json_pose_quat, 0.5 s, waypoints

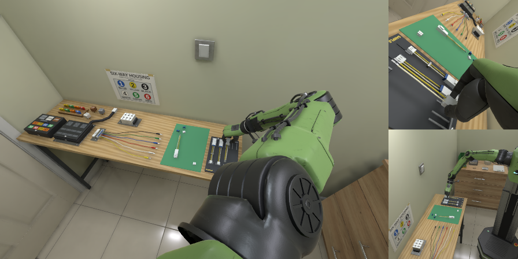R 254 -611 854, 7 -14 -99, 94 35 2, 5, tips 15 33 124, 15 62 125, 7 45 63, -10 43 56. Head -55 48. Camera 95 -65 1550, 38 -55 -74, -82 -57 0
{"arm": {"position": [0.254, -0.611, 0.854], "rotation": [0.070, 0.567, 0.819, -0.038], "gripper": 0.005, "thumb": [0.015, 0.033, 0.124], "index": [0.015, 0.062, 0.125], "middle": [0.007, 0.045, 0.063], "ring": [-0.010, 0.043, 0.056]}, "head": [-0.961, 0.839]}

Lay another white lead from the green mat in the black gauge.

{"arm": {"position": [0.249, -0.608, 0.855], "rotation": [0.065, 0.553, 0.830, -0.039], "gripper": 0.000, "thumb": [0.016, 0.044, 0.121], "index": [0.016, 0.052, 0.122]}}
